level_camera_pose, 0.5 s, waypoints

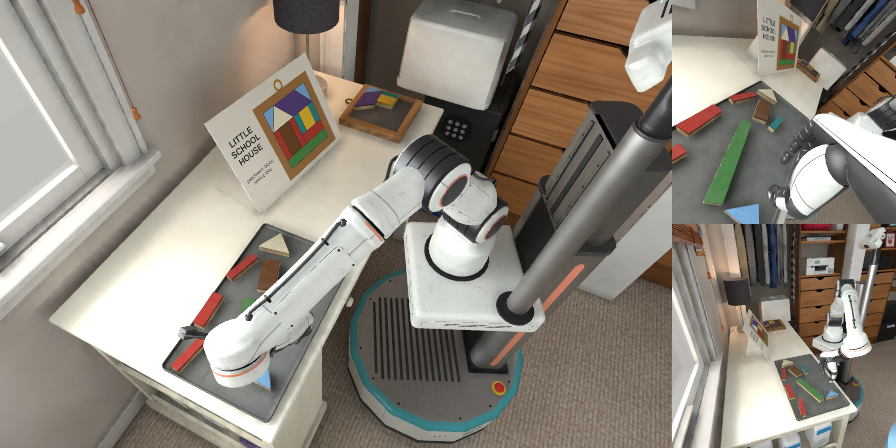R -111 899 373, -2 100 -3, 35 3 93, 24, tips 22 35 176, 21 99 178, 9 61 105, -14 57 94, -30 56 85. Base. Camera 1760, 2 79 61, 100 -3 0
R472725343498600497535503593024t500500500i500500500m500500500r500500500l500500500 B500500500

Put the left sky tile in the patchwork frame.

R471726338498600497538504592023i501499499l500500499
